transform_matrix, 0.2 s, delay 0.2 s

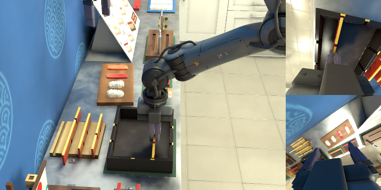R 536 -76 269, 0 0 -100, 0 -100 0, 94. L 230 164 42, 0 0 -100, 94 34 0, 5. Base. Camera -104 996 784, 34 -76 -56, -91 -41 0
right matrix: 1.000 0.000 0.000 0.536 0.000 -1.000 0.000 -0.076 0.000 0.000 -1.000 0.269; gripper: 0.094
left matrix: -0.343 0.939 -0.002 0.230 0.939 0.343 0.003 0.164 0.004 -0.001 -1.000 0.042; gripper: 0.005
base: 0.000 0.000 0.000

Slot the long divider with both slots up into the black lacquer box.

left matrix: -0.343 0.939 -0.001 0.230 0.939 0.343 0.003 0.164 0.003 0.000 -1.000 0.038; gripper: 0.024
